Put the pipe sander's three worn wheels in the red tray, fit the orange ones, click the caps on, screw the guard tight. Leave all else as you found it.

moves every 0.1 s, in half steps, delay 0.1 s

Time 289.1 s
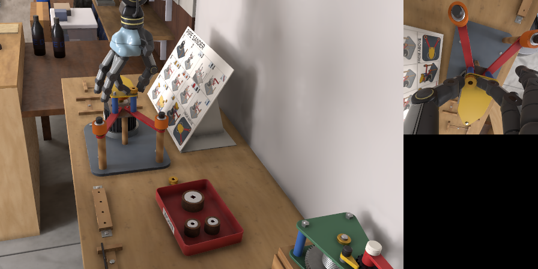C530 R460631537500600501413500450020t500477676i530595676m500520678r470594676e369502499

hold
R501496497500504500500t500515494m500477490e493502504
R501496497500506500500t500505498m500492497e488508511
R501494497500504500500t500499500m500501500e490506507
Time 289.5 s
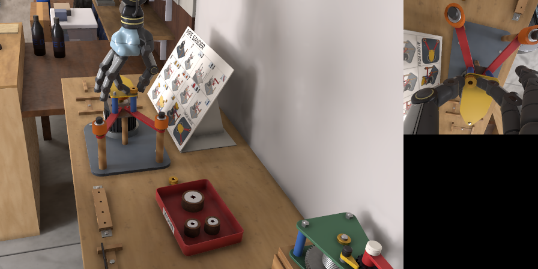C530 R460631537500600500411500454020t500477676i530595676m500520678r470594676e367503501

hold
hold
R499500498500496500500t500499500m500500499
R498502501500476500500t500497500m500502500
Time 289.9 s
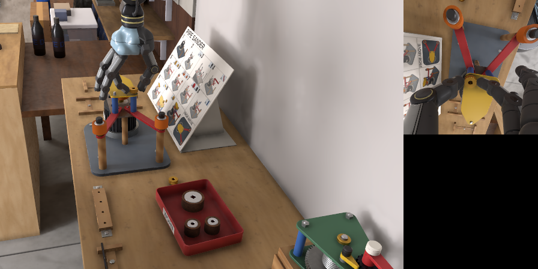C530 R460630537500600500411500455024t500475676i530595676m500522678r470594676e366504502

R500500500500452500500t500495500m500504500
R500500500500428500500
R502500499500410500500t500498500i500508496m500503500r500509496
R499500498500402500500i500519490m500502500r500517491
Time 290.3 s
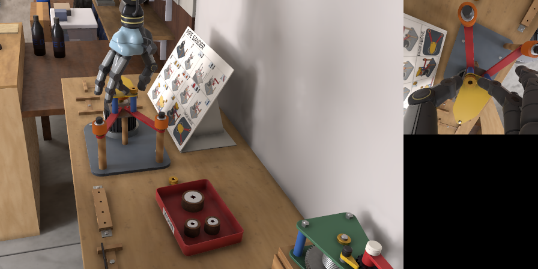C530 R460631537500600500428500430030t500471676i530595676m500525678r470594676e369501498

R500498500500402500500i500520488r500517491
R500498500498402501500i500517489r500516489
R500500500498400501500i500511491r500515489
R500500500500400500500i500509493r500512491
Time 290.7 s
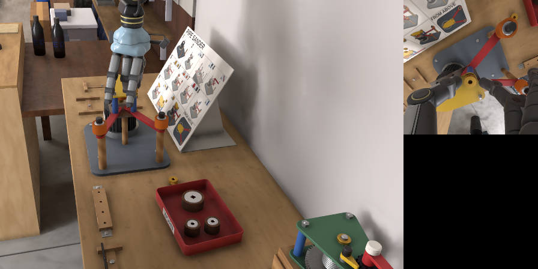C530 R460630537500600500491500400033t500470676i530615665m500527678r470612667e376496491

R499500498501402502500i500505496
R500500500501402502500r500502498
R500500500500402500500r500502498
R500498500500402500500
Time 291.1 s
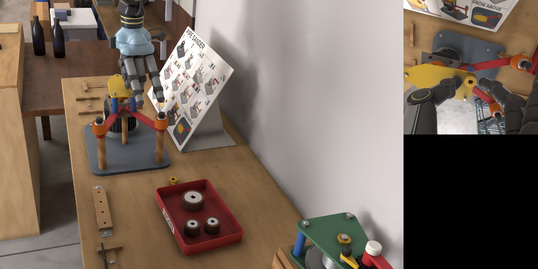C530 R460631537500600500559500419033t500470676i530623659m500527678r470623659e383493485

R499498498500402500500i500501499
R502500499500402500500
R500500500498404501500
R500500500499406503500r500503497
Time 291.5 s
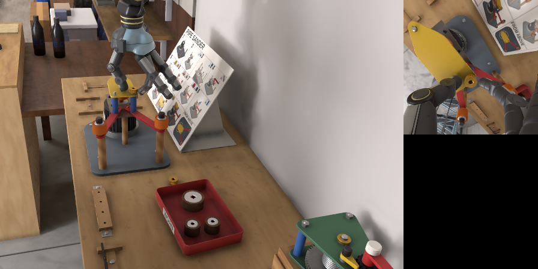C530 R460630537501600500597499478033t500470676i530624657m500527678r470622659e389491479

R500500500499406503500
R502500499500406500500
R499500498500406500500
R499500498500406500500e518496483
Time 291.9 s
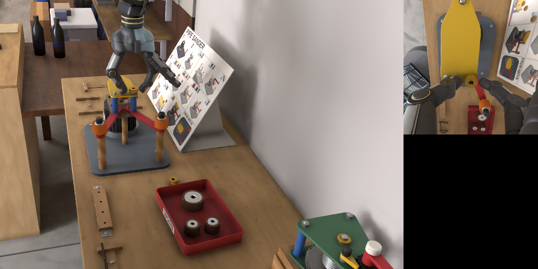C530 R460630537500600500589500545033t500470676i530625657m500527678r470622659e394490474

R500500500500404500500
R500500500500404500500r500504496
R500500500498406501500
R502500499499406503500
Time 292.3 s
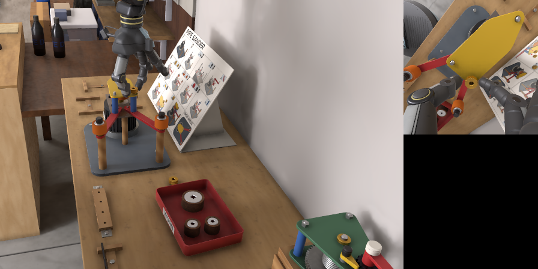C530 R460630537501600500540499592033t500470676i530625657m500527678r470622659e398489471

R500500500499406503500
R500498500500406500500
R500498500500406500500
R500500500500404500500
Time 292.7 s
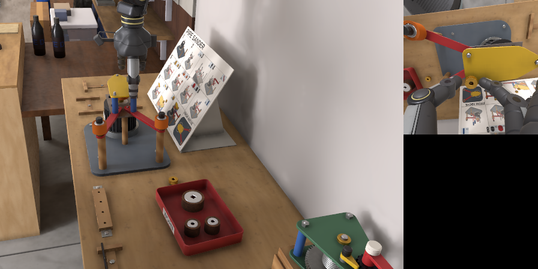C530 R460630537500600500473500596033t500470676i530625657m500527678r470622659e403489467

R500502500500404500500
R500500500500406500500
R500500500501406502500
R500500500499406503500
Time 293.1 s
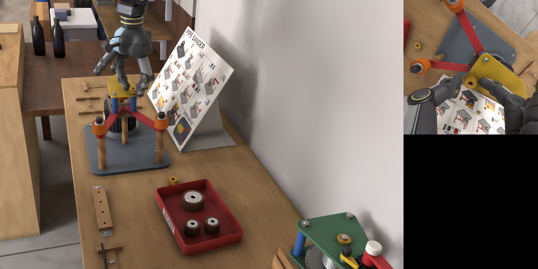C530 R460630537501600500418500557033t500470676i530625657m500527678r470622659e408489463

R502500499500406500500
R500500500500406500500
R500500500500404500500e519504485
R500500500500404500500
